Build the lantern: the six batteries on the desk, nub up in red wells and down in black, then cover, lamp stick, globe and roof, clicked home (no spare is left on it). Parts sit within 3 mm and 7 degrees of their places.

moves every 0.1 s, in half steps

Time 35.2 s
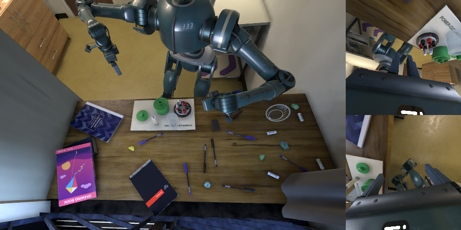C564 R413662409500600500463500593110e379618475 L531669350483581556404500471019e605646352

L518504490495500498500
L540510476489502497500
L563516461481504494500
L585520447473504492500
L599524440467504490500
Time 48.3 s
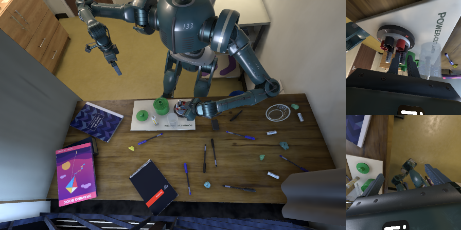C564 R413662409500600500463500593110e379618475 L497694352440570538447500415021e600663356

L524472485495492496500
L538462477495484491500
L553458471496476488500
L576470468494466485500
L597484466492458481514
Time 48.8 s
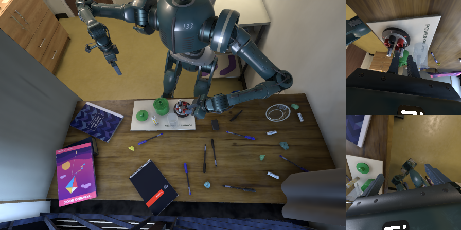C564 R413662409500600500463500593110e379618475 L508685346440576525462500407021e611650359

L614498463493454479500
L623506463496452475500
L629510465497450474500
L632508467499450473500e522350566
L634508471502450474500e507378564
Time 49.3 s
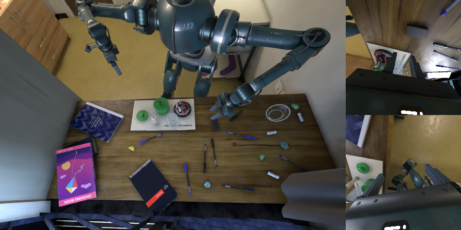C564 R413662409500600500463500593110e379618475 L540686337453588498505500400035e626613375

L634508471505450475500
L635510472506450474500
L636510474507450476500
L635510481510450476500
L636508486513450477500
